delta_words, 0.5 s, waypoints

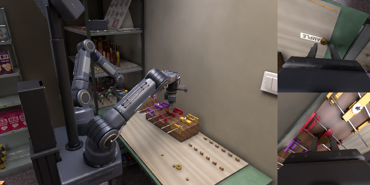R 201 585 1140, 1 100 0, -9 0 -100, 38. L -156 649 1352, 0 100 0, -64 0 77, 42. Base. Camera 1522, -1 37 93, 100 2 0

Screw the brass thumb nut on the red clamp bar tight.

R right 0 tipaway 0 close 38 L right 0
